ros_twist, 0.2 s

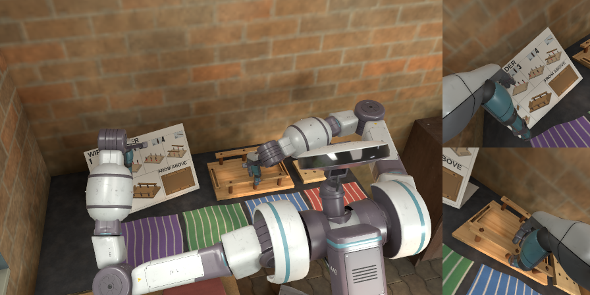R 586 107 91, 1 -2 -100, 100 -1 1, 32, tips 21 30 153, 30 83 155, 6 83 154. L 593 613 247, 0 0 -100, -100 0 0, 119, tips 21 14 152, 30 -130 154, 6 -130 154. Base. Camera -582 509 1261, 76 -17 -63, -22 -97 -1

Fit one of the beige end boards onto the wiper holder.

right_twist: {linear: {x: 0.000, y: 0.000, z: 0.000}, angular: {x: 0.00, y: 0.00, z: 0.00}}
right_gripper: {position: 0.035}
right_thumb: {thumb_x: 0.000, thumb_y: 0.010, thumb_z: 0.000}
right_index: {index_x: 0.000, index_y: 0.000, index_z: 0.000}
right_middle: {middle_x: 0.000, middle_y: 0.000, middle_z: 0.000}
left_twist: {linear: {x: 0.000, y: 0.000, z: 0.000}, angular: {x: 0.00, y: 0.00, z: 0.00}}
left_gripper: {position: 0.119}
left_thumb: {thumb_x: 0.000, thumb_y: 0.000, thumb_z: 0.000}
left_index: {index_x: 0.000, index_y: 0.000, index_z: 0.000}
left_middle: {middle_x: 0.000, middle_y: 0.000, middle_z: 0.000}
cmd_vel: {linear: {x: 0.000, y: 0.000}, angular: {z: 0.00}}
